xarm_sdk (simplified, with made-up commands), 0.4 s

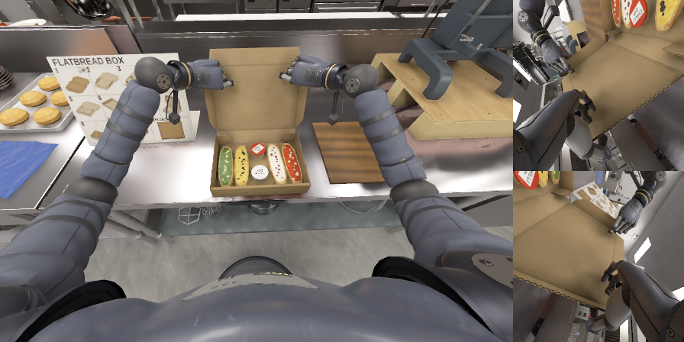R 687 -178 227, 92 -2 -39, 7 99 11, 31, tips 16 14 107, 16 78 108, 6 44 74, -10 40 66, -21 39 60. L 691 92 222, 91 0 -41, 5 99 10, 32, tips 17 -14 108, 16 -78 108, 6 -44 74, -10 -40 66, -21 -39 60. Base. Head -4 57. Camera 121 -5 538, 54 -4 -84, -7 -100 0
right.set_servo_cartesian([687.0, -177.8, 227.2, 164.0, 66.1, 161.3])
right.set_gripper_position(278)
right.move_thumb(16.1, 14.4, 107.3)
right.move_index(16.0, 78.2, 107.7)
right.move_middle(6.2, 43.5, 74.2)
right.move_ring(-9.5, 40.1, 66.3)
right.move_little(-21.5, 39.1, 59.8)
left.set_servo_cartesian([691.3, 92.3, 222.4, 165.6, 65.0, 164.1])
left.set_gripper_position(280)
left.move_thumb(16.6, -14.4, 107.8)
left.move_index(15.8, -78.4, 108.0)
left.move_middle(6.1, -43.6, 74.5)
left.move_ring(-9.8, -40.1, 66.4)
left.move_little(-21.3, -39.4, 60.0)
base.move(0.0, 0.0, 0.0)
head.move(-4.1, 57.0)

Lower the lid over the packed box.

right.set_servo_cartesian([681.5, -174.0, 223.9, 181.4, 59.2, 172.0])
right.set_gripper_position(268)
right.move_thumb(15.9, 15.4, 106.3)
right.move_index(16.3, 78.1, 107.5)
right.move_middle(6.2, 43.5, 74.3)
right.move_ring(-9.6, 40.1, 66.4)
right.move_little(-21.3, 39.1, 59.9)
left.set_servo_cartesian([687.2, 87.7, 225.8, 171.5, 60.1, 178.2])
left.set_gripper_position(265)
left.move_thumb(15.7, -15.9, 107.2)
left.move_index(15.6, -78.4, 107.9)
left.move_middle(5.5, -43.6, 74.1)
left.move_ring(-9.3, -40.1, 65.9)
left.move_little(-21.0, -39.4, 60.2)
